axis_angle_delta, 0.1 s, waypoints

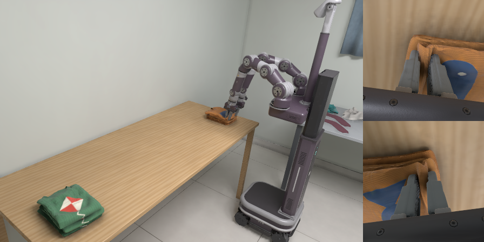R 463 -46 60, 14 4 -99, -99 0 -14, 16. L 464 70 61, 14 -4 -99, 99 0 14, 17. Base. Camera -425 1963 920, 53 -75 -41, -80 -60 7

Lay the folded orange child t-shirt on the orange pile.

right position: 0.3 0.0 -0.3; rotation: 0.91 -0.42 0.00 0.5; gripper: 1.2
left position: 0.3 0.0 -0.3; rotation: -0.31 0.91 0.28 0.2; gripper: 1.2
base: 0.0 0.0 0.0
